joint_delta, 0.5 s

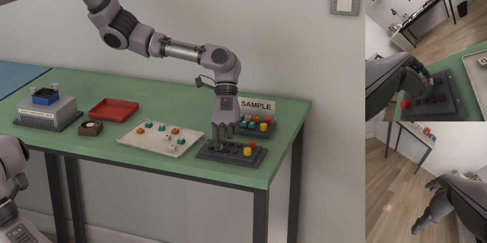R joints 21 22 82 23 -67 -3, 592 -425 190, 0 0 -100, 100 0 0, 96, tips 15 -12 123, 26 105 124, 5 106 125, -16 106 122, -40 102 103. L joints 12 26 70 63 -75 -79, 452 383 39, 0 0 -100, -44 90 0, 4, tips 14 -32 124, 21 -58 125, 5 -44 63, -12 -42 56, -28 -39 51. Torso joints 733. Base. Camera 1190 -923 860, -49 75 -45, 84 54 -3

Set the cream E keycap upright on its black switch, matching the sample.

L500500500500500500502t500501500i500499500m500500500r500500500l500501500 B500500500
